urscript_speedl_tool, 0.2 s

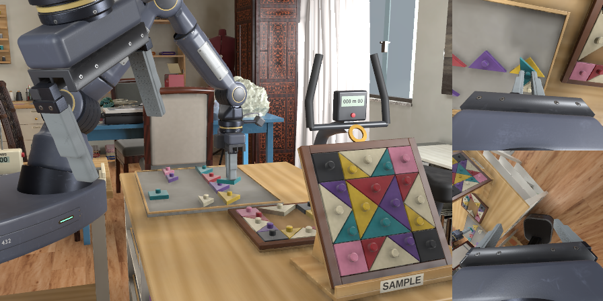R -104 72 464, 19 92 34, -41 39 -82, 110. L 11 316 1286, 0 100 0, 30 0 -95, 14. Base. Camera 1197, 0 19 98, 100 1 0

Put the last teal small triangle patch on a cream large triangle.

speedl(in_tool([0.000, 0.000, 0.000, 0.00, 0.00, 0.00]), a=5) # right
rq_move(0) # right
speedl(in_tool([0.059, 0.230, -0.001, -0.03, 0.01, 1.23]), a=5) # left
rq_move(227) # left
set_base([0.000, 0.000, 0.00])
